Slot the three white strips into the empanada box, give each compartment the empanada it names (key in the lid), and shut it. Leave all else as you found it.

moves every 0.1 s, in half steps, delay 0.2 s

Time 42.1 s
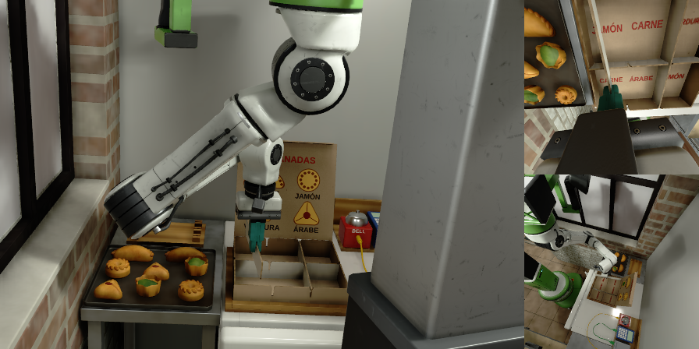C519 R508648548500600500599500512002e453598485

R517508508
hold
hold
hold
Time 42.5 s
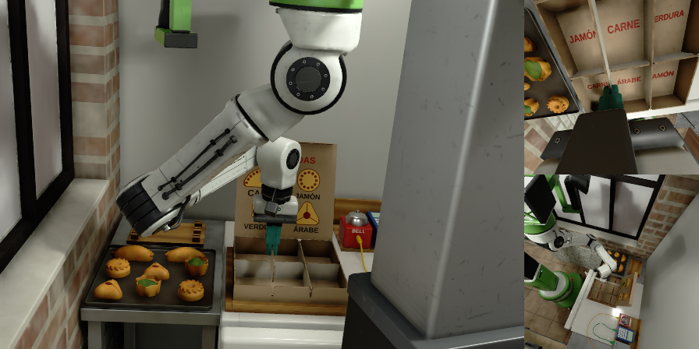C519 R516650549500600500600500504002e456600492

R502502502
R501506504
R502510502500500498500
R500512500
R500510498
R500510500
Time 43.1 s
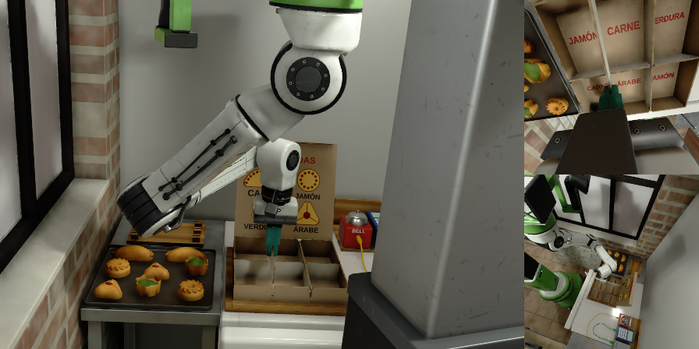C519 R516651550500600500600500504002e457601492

R500510500
R500510500
R500510500
R500512500
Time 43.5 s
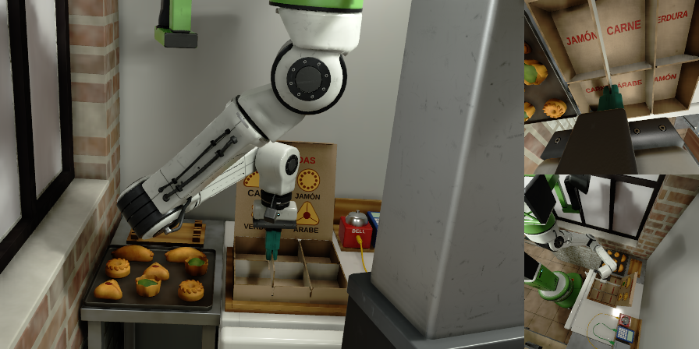C519 R516653550501600500600499504002e457601491

R500512500
R500510500
R500510500
R500510500
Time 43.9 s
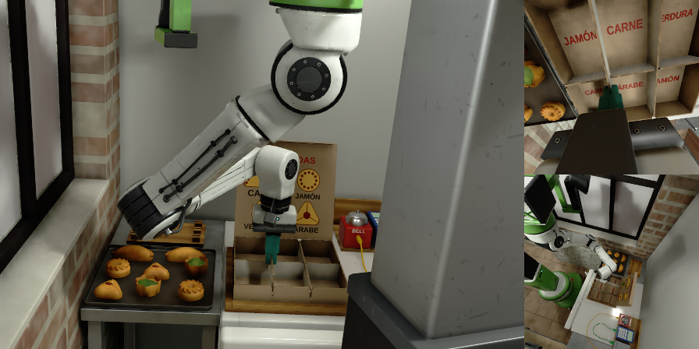C519 R516656550501600500600499504002e457602490

R500512500
R502512500
R502510498
R500510498
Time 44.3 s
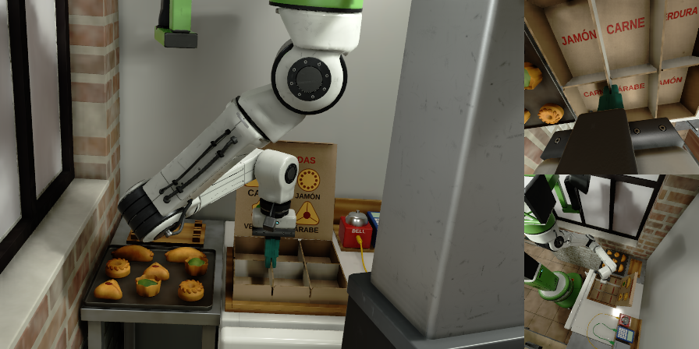C519 R516659550501600500600499504002e458602490

R500510500
R500510500
R500510500
R500510500
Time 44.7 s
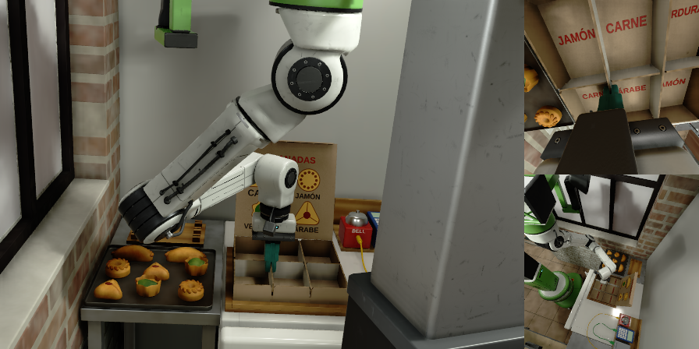C519 R516661550501600500600499504002e458603489

hold
R500500500
hold
hold
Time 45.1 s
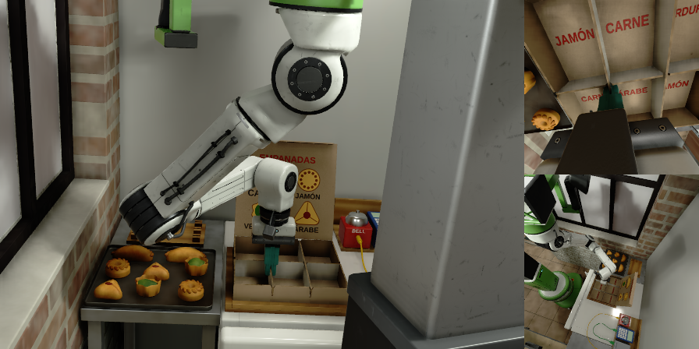C519 R516663550501600500600499504002e458603489

R500498500500500500518
hold
R500500500
hold
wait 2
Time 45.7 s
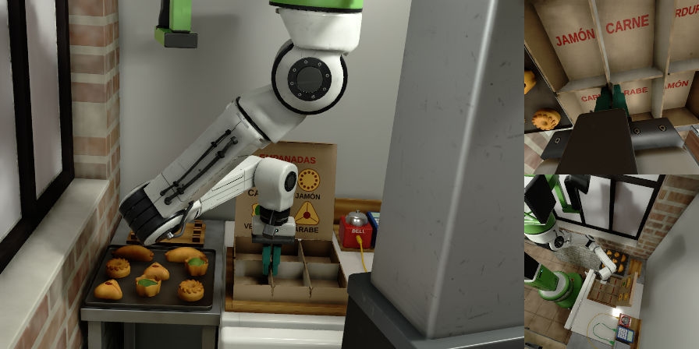C519 R516663550501600500600499504015e458603489

hold
hold
R500478498
R500454500
R498432502502498502500
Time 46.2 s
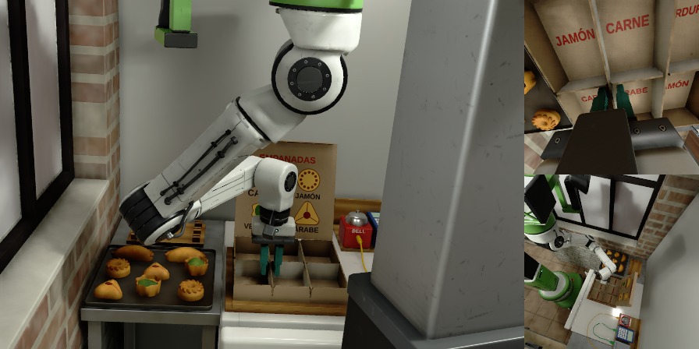C519 R516663550501600500600499504020e458603489

R491422502502494502536e484480519
R463436511505480505500e466462517
R432460521508464512500e463462500
R412482529511454517500e477478483
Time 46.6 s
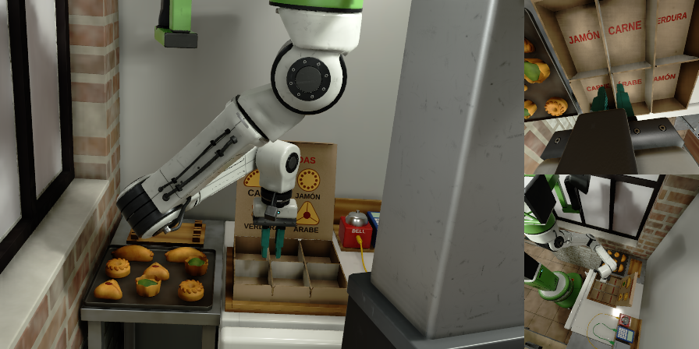C519 R515650550500600501600500506020e456600492

R402496530510448519500e489492475
R397504532510446519500e492496480
R395504531510444519500
R396504529508444518500
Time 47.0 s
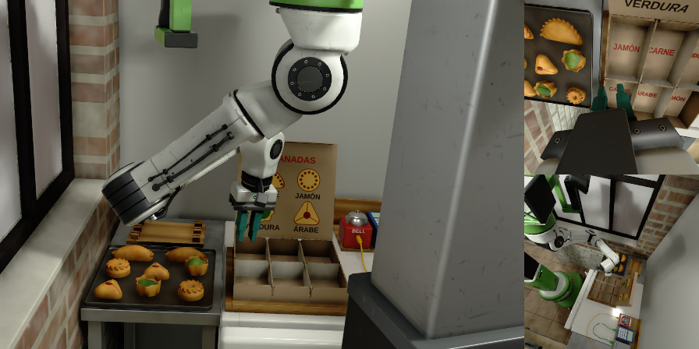C519 R497644555487599506592509538020e451595489

R396504529509444516500
R395504531512444513500
R393502531514444511500
R393502531518446512500e500500500
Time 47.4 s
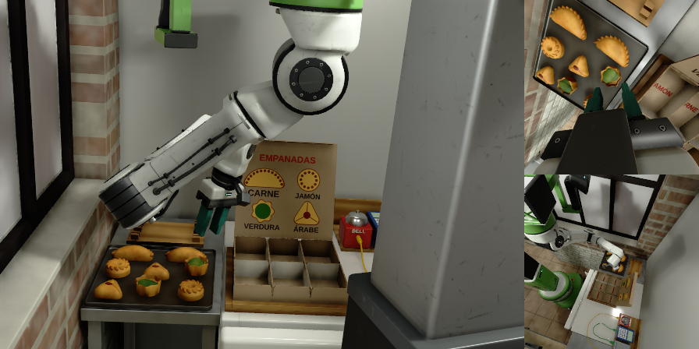C519 R474646562472596504566516573041e450595487

R395504531520446512500e499498504
R395504533520446512500
R399508532520450512500
R419526524516460512500
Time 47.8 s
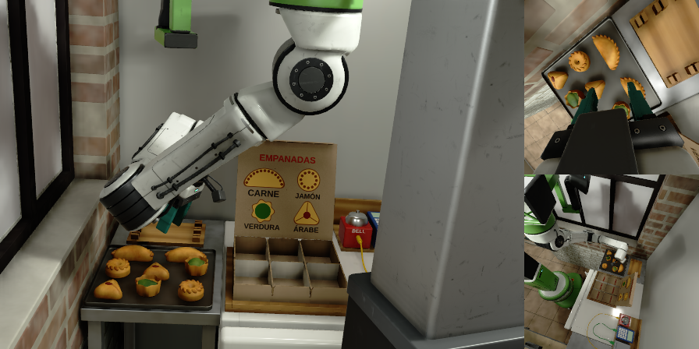C519 R451646568463593501529510595056e451595487

R443542517510472510500
R471542510505486505500
R491534504e507506506
R500518502e502502500
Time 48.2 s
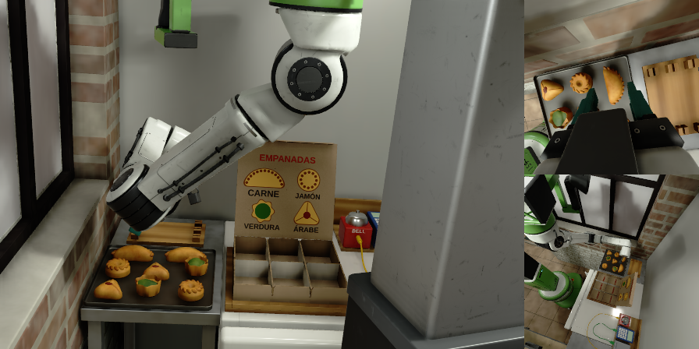C519 R433652573456590498498501600056e453597491

hold
hold
hold
hold
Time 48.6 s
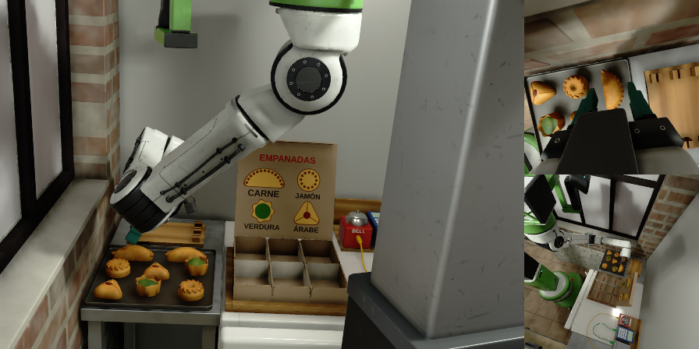C519 R432657574455589498496500600056e454598491

R502516498500498502500
R502534498
R502544500
R500544500
R500538500e507506504
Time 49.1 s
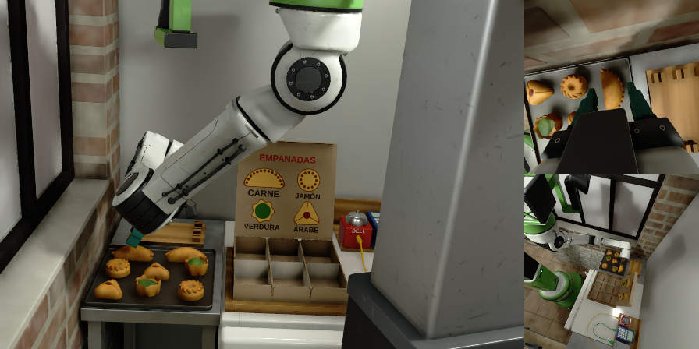C519 R432660574455589498495500600056e455600492

R502528498
R502514498
hold
hold
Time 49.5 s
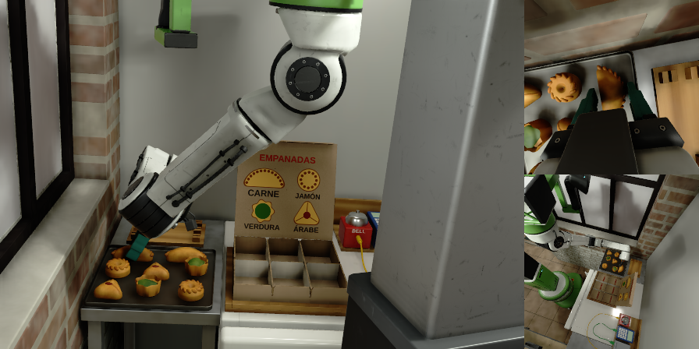C519 R432668574454589498495500600056e457601493

R500498500500500500497
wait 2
R500500500500500500496
R500500500500500500497
hold
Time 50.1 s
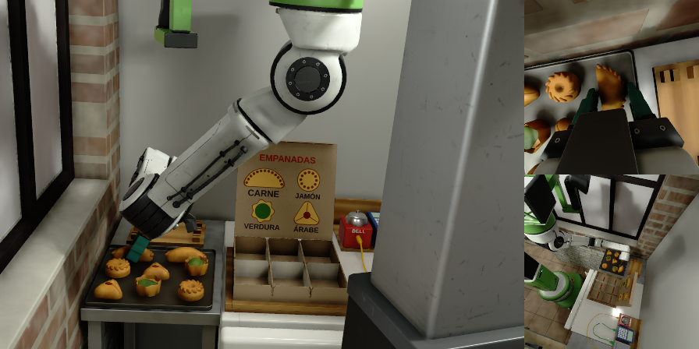C519 R432669574454589498495500600053e458602492

R500498500500500500497
hold
R500500500500500500497
R500500500
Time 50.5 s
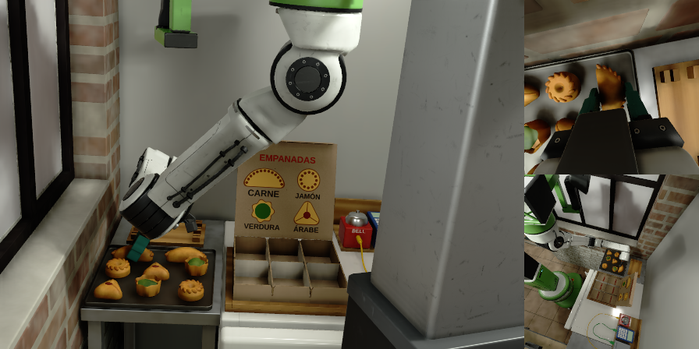C519 R432669574455589498495500600047e458602493

R500500500500500500497
hold
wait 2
R500478500500500500497
R500454500
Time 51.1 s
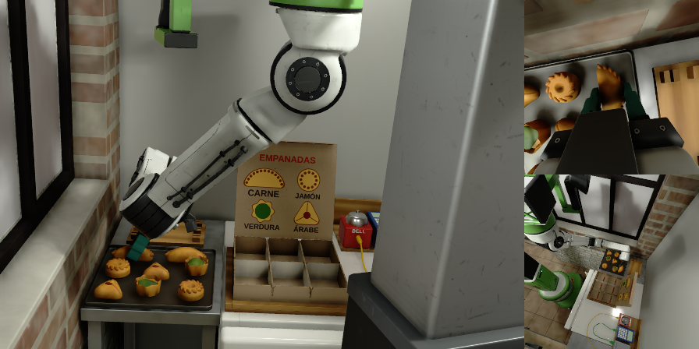C519 R432669574455589498495500600043e458602493

R500430500
R506418499500502500500e475476495
R527422498500514500500e476478489
R553438499500526500500e485488483
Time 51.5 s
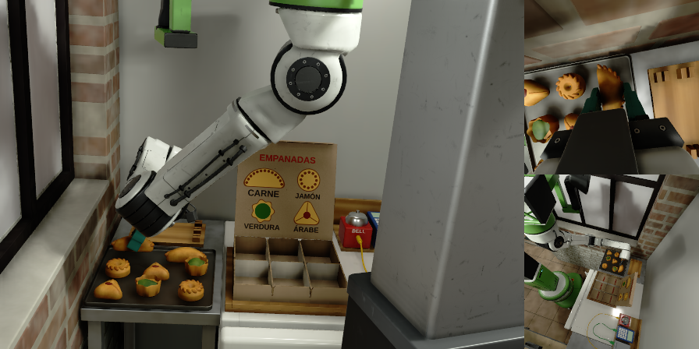C519 R432660574455589498495500600042e456600492

R584466499500540500500e494498478
R602488499500550502500e499504477
R613498499500556502500e500504482
R615500498498556500500e501500488
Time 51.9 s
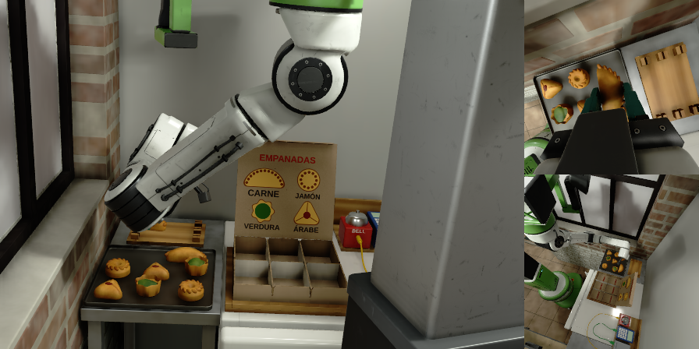C519 R443647574455589507514499599042e452597488

R617500498498556500500e499498496
R617500496500558500500e497496504
R619500496500558500500e496496511
R619500496498556500500e497494522
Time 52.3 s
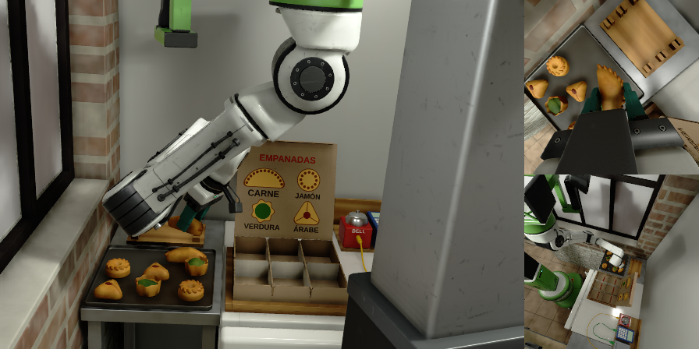C519 R468647574461589524553500584042e452597485

R619500496498556500500e500494531
R619500496500558498500e503494535
R620500495500558498500e505494542
R618502494500556500500
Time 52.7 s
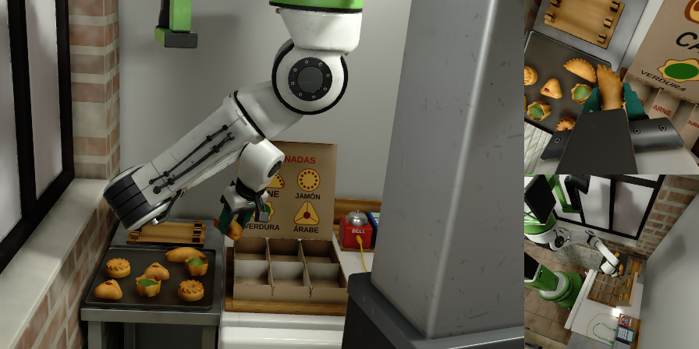C519 R494647573474589538584501554042e452596490

R603510495500548500500
R583520495500540500500
R550528496500524500500
R519530498
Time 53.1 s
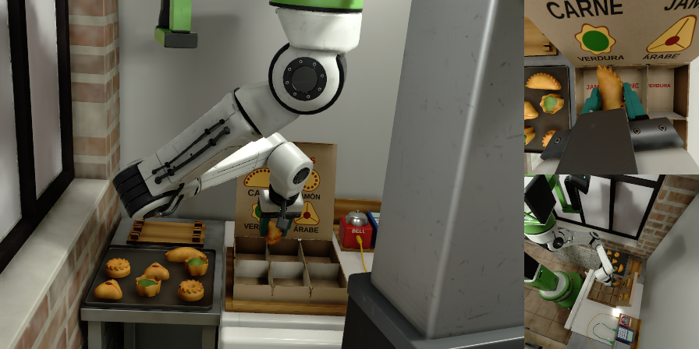C519 R519648572492589545599501516042e454596499

R504518499500502498500
hold
hold
hold
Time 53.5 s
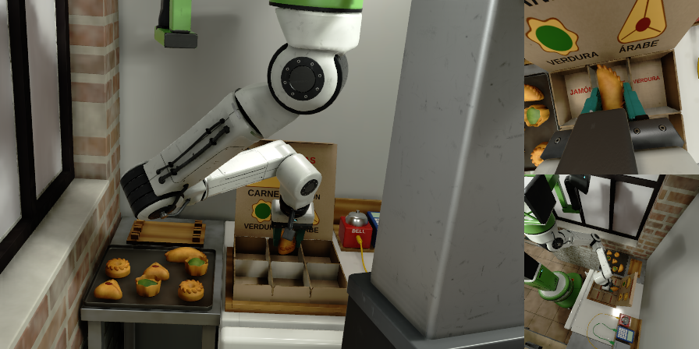C519 R526654572497589546600500505042e456597501

hold
R500518500498500500496
R500538500
R500548500
R498548500
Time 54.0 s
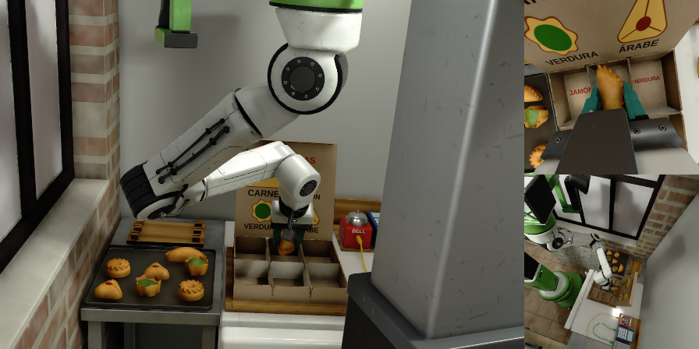C519 R525655572498589545600500505042e456597501

R498538500
R500526498500500500510
R500512498500500500506
hold
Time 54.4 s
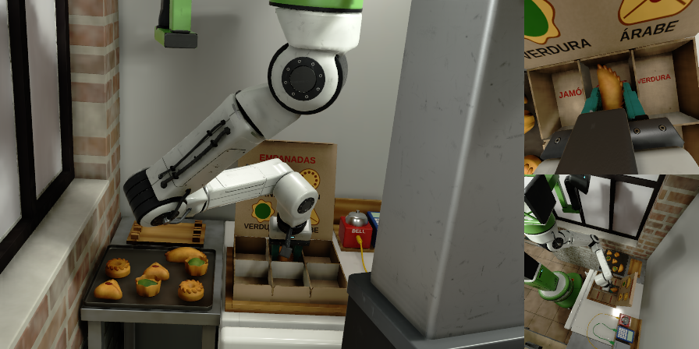C519 R525665572498589545600500505042e458600499

hold
R500500500
hold
hold
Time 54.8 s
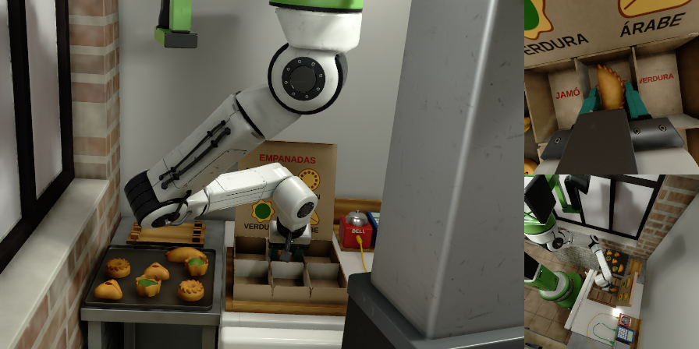C519 R525667572498589545600500505048e458600499

hold
R500478500e492490509
R500452500
R498430500
R492420498500500500518
R465432493500496502500
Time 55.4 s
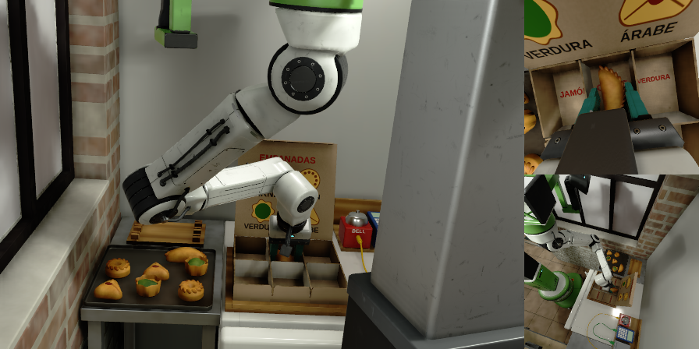C519 R525662572498589545600500505048e457598500

R433452488500494500500
R408474483498492500500
R394488480498490500500
R388496478498488500500e450446426
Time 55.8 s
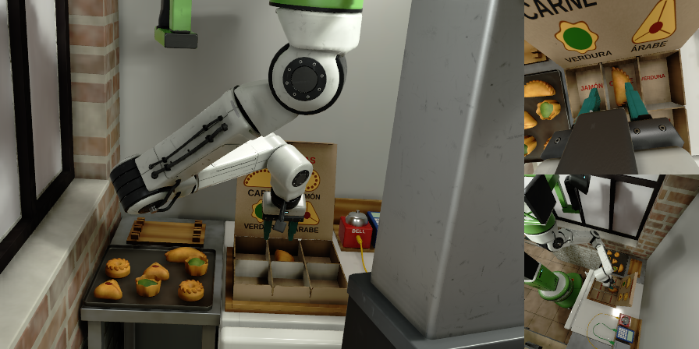C519 R517648570497589545600500507051e450592497

R385496476496488499500
R385496476496490501500
R390500477496490499500
R412520481496492499500
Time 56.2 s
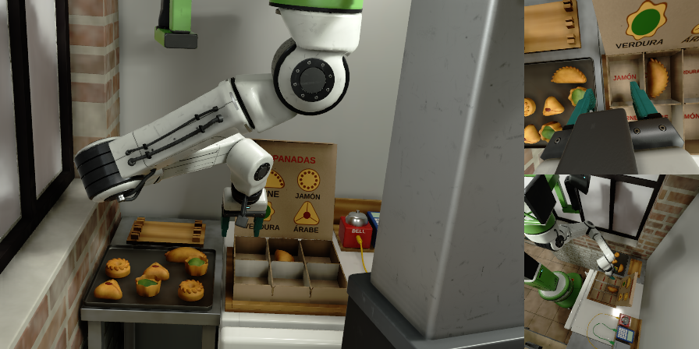C519 R494646565493590543599500515066e440581481

R437540487496494499500
R467542493
R486532497
R498518500
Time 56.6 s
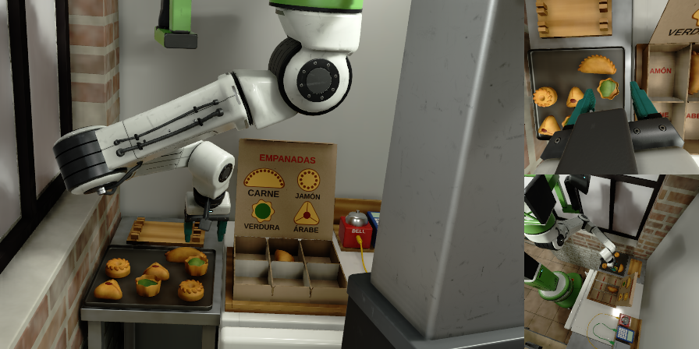C519 R474650561491591540598500521066e436574470

hold
hold
hold
hold
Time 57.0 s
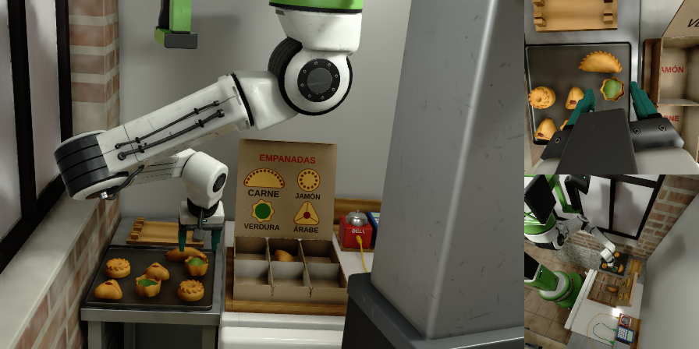C519 R472655561491591539598500521066e437576469

R500516500
R500534500
R500544498e509518504
R500546498e511518504
R498540500502498502500e510518502
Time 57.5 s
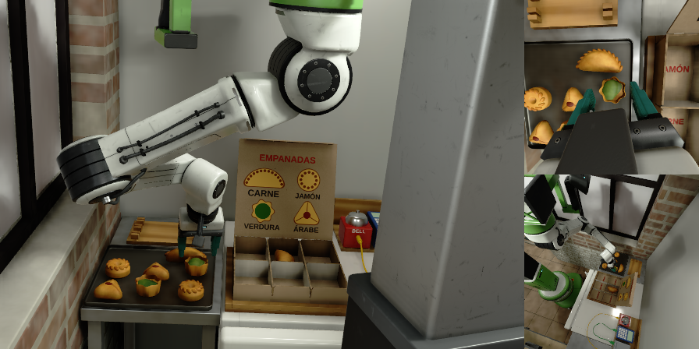C519 R472660561491591539598500521066e438578469

R500528498e508514502
R500514498500500500500e504508499
R500504500
hold
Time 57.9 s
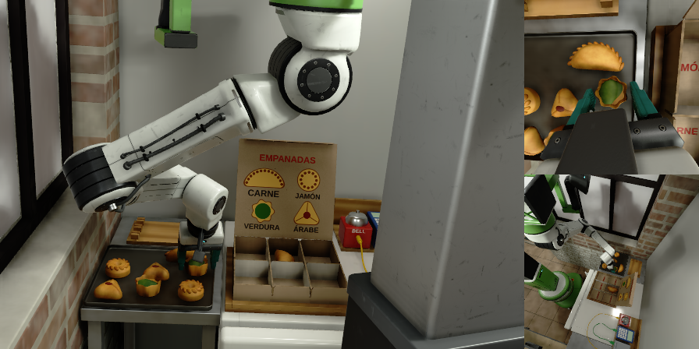C519 R472667561490591540597501522066e440581470

R500498500500500500497
R500498500500500500496
hold
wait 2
R500500500500500500497
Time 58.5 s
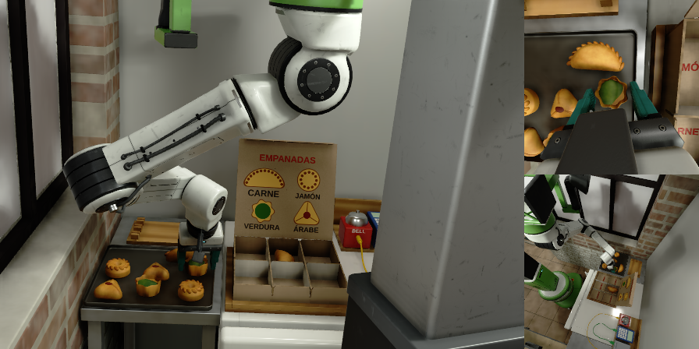C519 R472667561491591540598501522064e440582470

hold
R500500500500500500497
hold
R500500498500500500497
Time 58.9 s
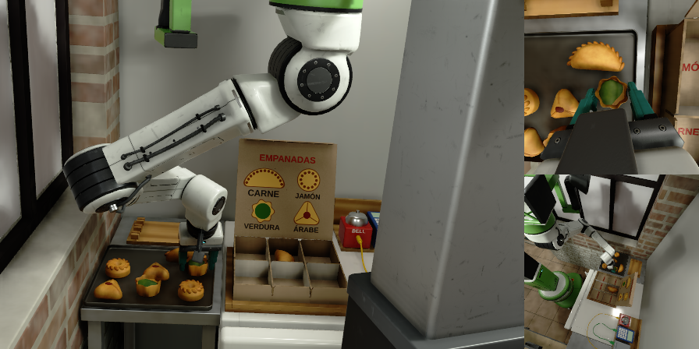C519 R472667561490591540598501522056e440582470

hold
hold
R500500500500500500497
hold
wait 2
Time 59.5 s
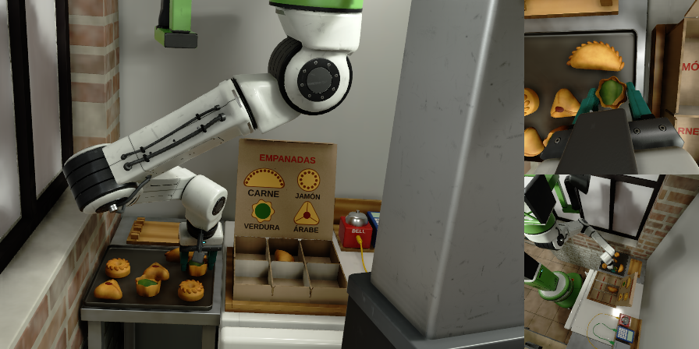C519 R472667561490591540598501522052e440582470

R500476500
R502448500
R504422501500502500500
R510412502500506500500
R539424508500524500500
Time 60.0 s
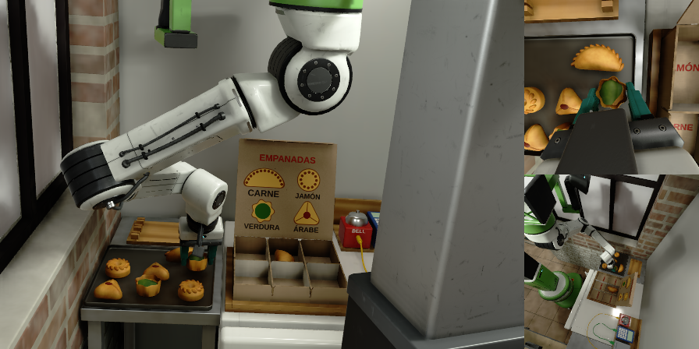C519 R472662561491591540598501522052e439579469

R571446513500544500500e478456546
R593474515500556500500e484464566
R601492517500562500500
R603500517500564500500
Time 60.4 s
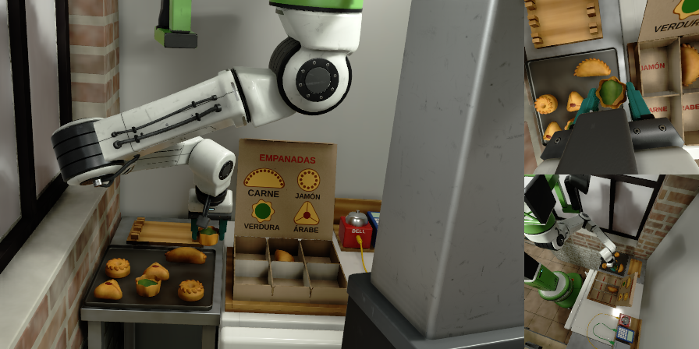C519 R481646562498591541600501504052e434570474

R603500516500564500500
R601500513500564500500
R601500513500564500500
R601500513500564500500
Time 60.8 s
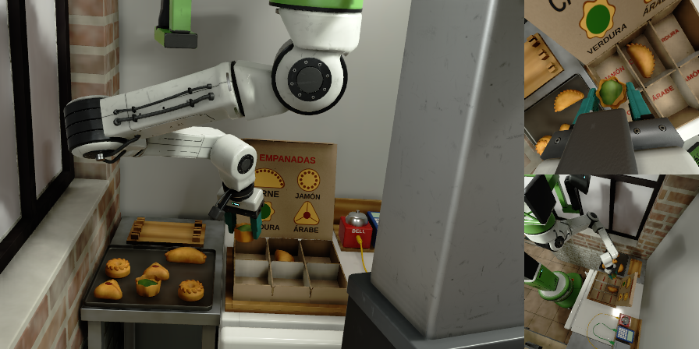C519 R503646566516591537591501458052e434565492

R601498513500564500500
R600498513500564500500
R598500512500564500500
R592508511500560500500
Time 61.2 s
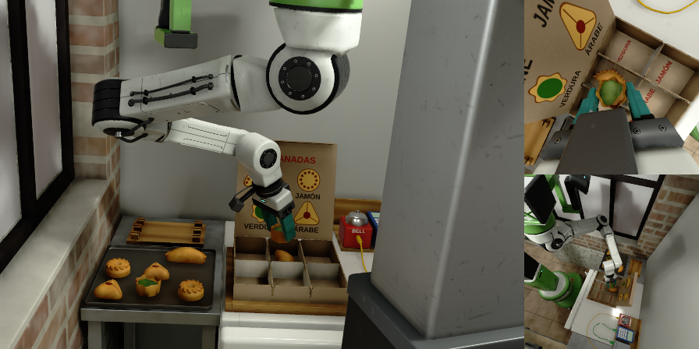C519 R525646569531592525561501420052e440561515

R582518509500554500500e562506576
R552528505500534498500e547516547
R520532502500514498500
R502520500
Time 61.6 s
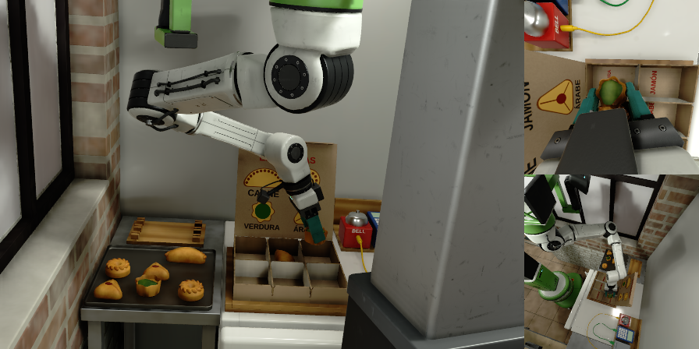C519 R545648572539592508520500402052e453561535

R500506500500500500500
hold
hold
hold
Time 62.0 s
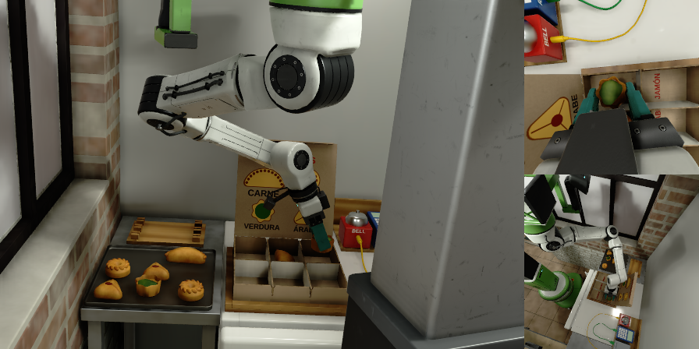C519 R547652572540591506513500401052e456564537

hold
R500518500500500500496
R500538500
R500548500
R498548498
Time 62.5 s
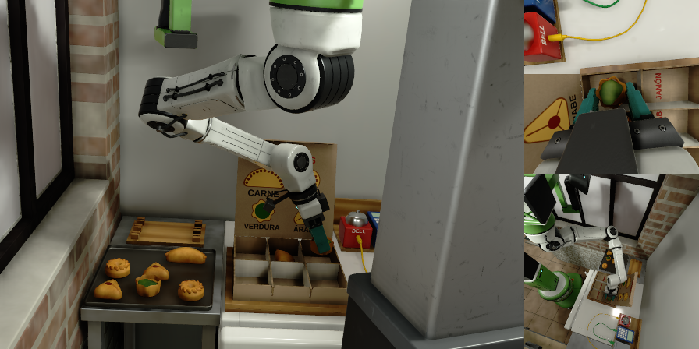C519 R547655572540592505513500401052e456565537

R498540498
R500526500500500500510
R500512500500500500510
hold
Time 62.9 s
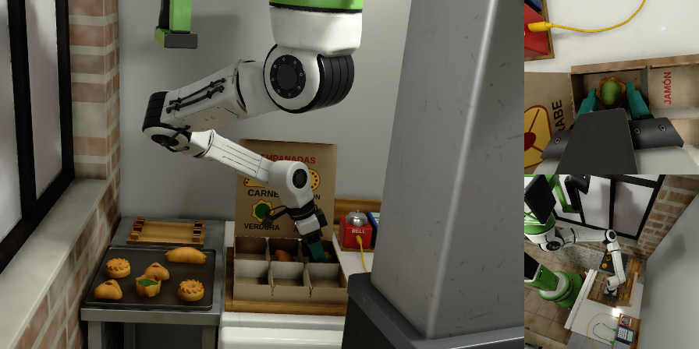C519 R547664572540591505513500401051e458572536

hold
hold
hold
hold
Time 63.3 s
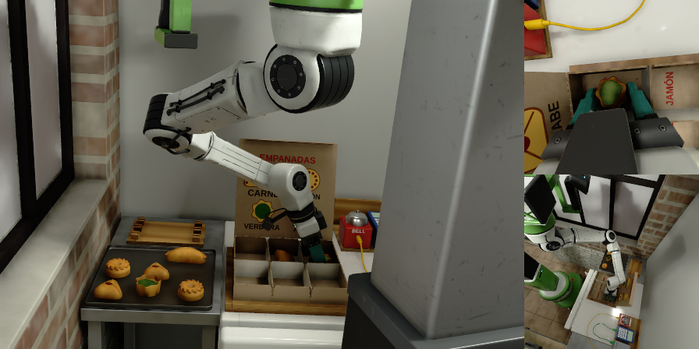C519 R547665572540591505513500401061e459573535

hold
R500476500
R500450500e486464507
R496426499500498500500e480448508
R490416498500492500506e472444498
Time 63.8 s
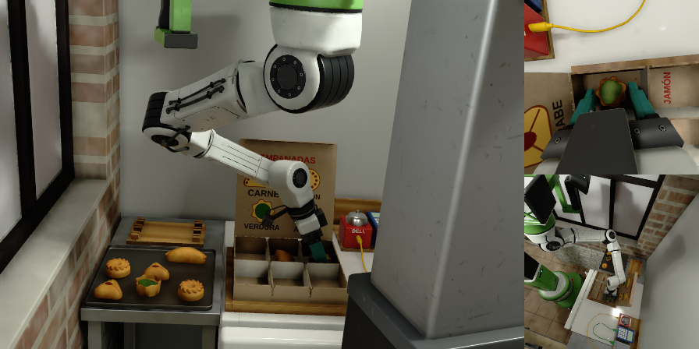C519 R547662572540591505513500401061e458572535

R458434495502474500500e454456468
R426462493502454498500e438472436
R408484491502442498500
R402496490504438501500
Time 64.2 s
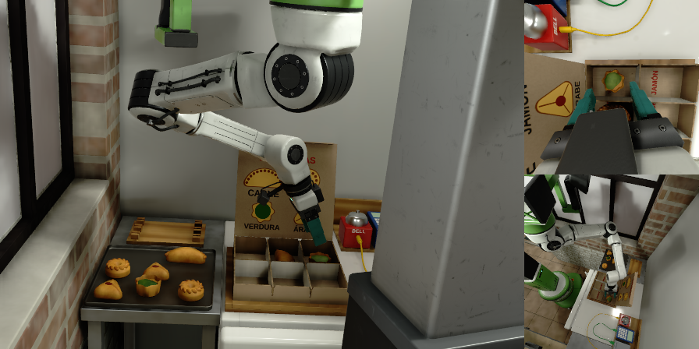C519 R541647571539591512527501404067e452561534

R400500489504438501500
R398500489502438500500
R396500488502436500500
R399500487502436502500
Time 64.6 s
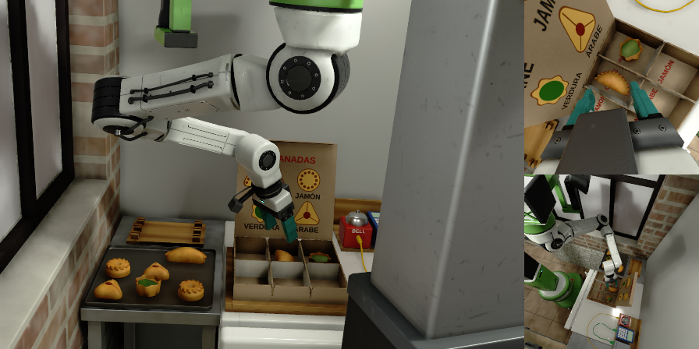C519 R519646569529591531567504426067e439561513

R397500486502438502500
R397502486502438500500e492518410
R395502484502438500500
R395500484500438500500
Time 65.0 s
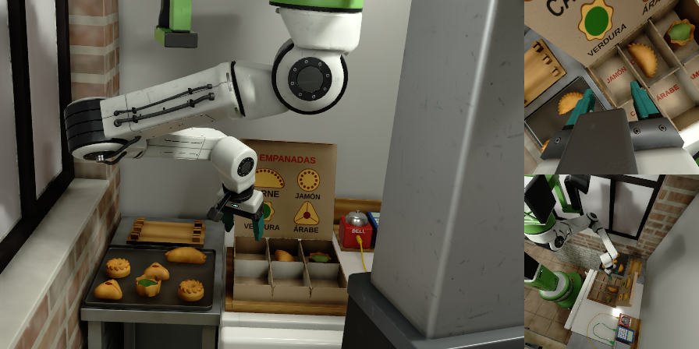C519 R497646566511590541594505465067e434566489

R395500484500436500500
R393500482500436500500
R393500482500438498500e513518448
R396500480502438498500e513516456
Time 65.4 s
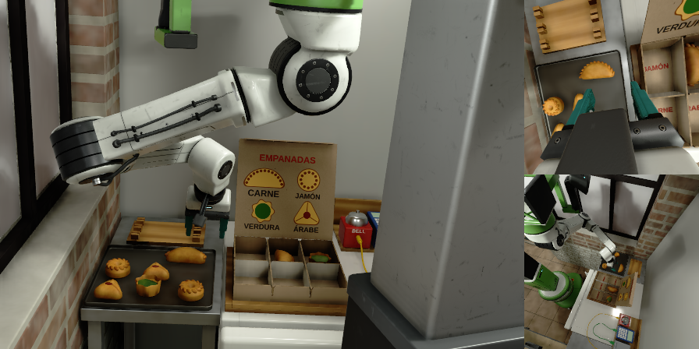C519 R474647562491590542599504513067e435571472

R396502480502438498500e514518464
R396500480502438498500e514520472
R396500480502438498500e514520481
R398504479502438498500e515522489
